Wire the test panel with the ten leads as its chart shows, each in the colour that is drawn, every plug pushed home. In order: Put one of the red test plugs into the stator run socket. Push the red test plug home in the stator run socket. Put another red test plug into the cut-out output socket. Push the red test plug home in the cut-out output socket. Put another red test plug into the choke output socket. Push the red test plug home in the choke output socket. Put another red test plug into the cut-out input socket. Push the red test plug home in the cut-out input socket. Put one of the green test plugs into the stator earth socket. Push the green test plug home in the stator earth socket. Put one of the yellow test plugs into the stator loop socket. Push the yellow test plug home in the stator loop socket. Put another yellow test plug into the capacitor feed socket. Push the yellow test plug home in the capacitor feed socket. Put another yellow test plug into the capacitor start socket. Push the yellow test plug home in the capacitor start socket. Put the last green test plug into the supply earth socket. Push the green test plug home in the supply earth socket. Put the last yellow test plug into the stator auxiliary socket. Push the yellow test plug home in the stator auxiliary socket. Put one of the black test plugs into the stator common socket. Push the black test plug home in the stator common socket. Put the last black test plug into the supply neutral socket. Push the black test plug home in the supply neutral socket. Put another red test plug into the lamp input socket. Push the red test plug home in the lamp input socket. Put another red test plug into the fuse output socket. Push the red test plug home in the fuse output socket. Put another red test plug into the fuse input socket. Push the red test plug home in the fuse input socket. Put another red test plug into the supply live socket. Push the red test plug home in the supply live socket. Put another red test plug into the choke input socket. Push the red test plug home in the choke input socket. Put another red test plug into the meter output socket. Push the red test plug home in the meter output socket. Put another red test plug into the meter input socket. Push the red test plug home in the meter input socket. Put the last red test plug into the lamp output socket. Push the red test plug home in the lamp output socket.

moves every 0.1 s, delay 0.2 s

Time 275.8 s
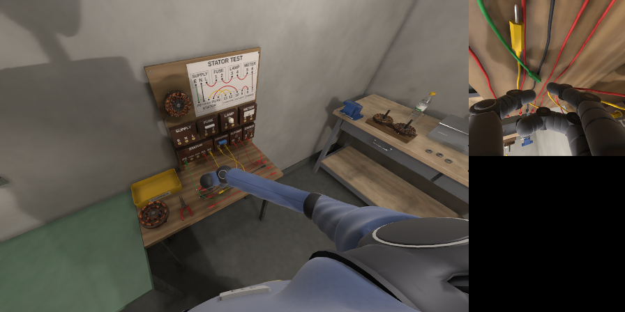C546 R490720416535571562434472570001t500469669i515509677m485475620e585663334 E480545

Rt500494501i500491494
hold
Ri500493494
hold
Ri500498498
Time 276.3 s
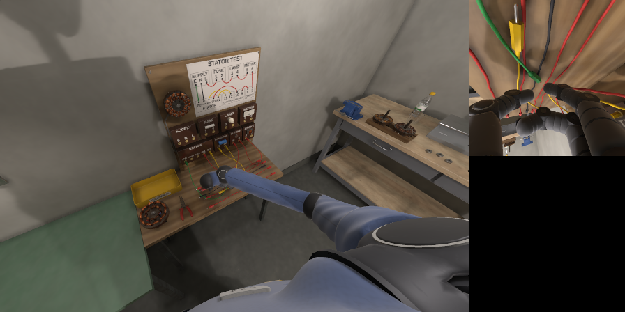C546 R490720415535571562434472570002t500464670i515502672m485475620e585663334 E480545

hold
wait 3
R500506496500499500500
R501514494
R501515495
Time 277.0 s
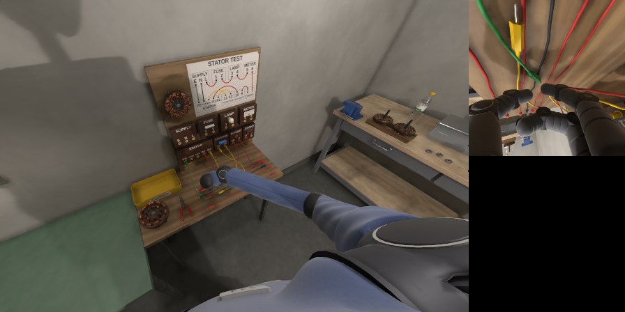C546 R490720415535571562434472569001t500463670i515498669m485475620e585662334 E480545

R500511497500499500500
R499505498
hold
hold
